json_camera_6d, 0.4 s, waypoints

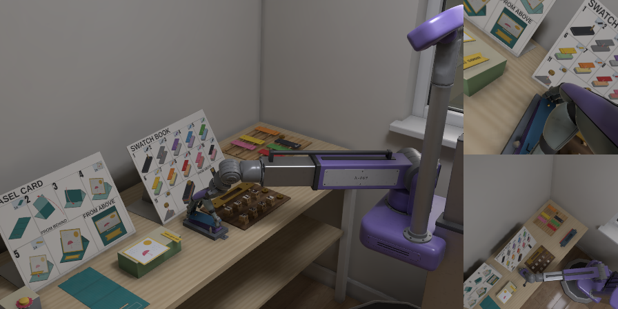R -101 222 2006, 1 93 35, -78 -22 59, 93, tips 15 -20 118, 22 108 117, 4 111 122, -13 113 115, -28 100 100. Base. Camera 1135, 0 -90 -45
{"arm": {"position": [-0.101, 0.222, 2.006], "rotation": [-0.627, 0.281, -0.726, -0.779, -0.217, 0.589], "gripper": 0.093, "thumb": [0.015, -0.020, 0.118], "index": [0.022, 0.108, 0.117], "middle": [0.004, 0.111, 0.122], "ring": [-0.013, 0.113, 0.115], "little": [-0.028, 0.100, 0.100]}, "base": [0.000, 0.000, 0.000]}

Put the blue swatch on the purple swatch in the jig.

{"arm": {"position": [-0.097, 0.236, 2.009], "rotation": [-0.607, 0.223, -0.763, -0.787, -0.307, 0.536], "gripper": 0.093, "thumb": [0.014, -0.017, 0.119], "index": [0.022, 0.108, 0.116], "middle": [0.004, 0.104, 0.124], "ring": [-0.012, 0.112, 0.116], "little": [-0.028, 0.100, 0.100]}, "base": [0.000, 0.000, 0.000]}
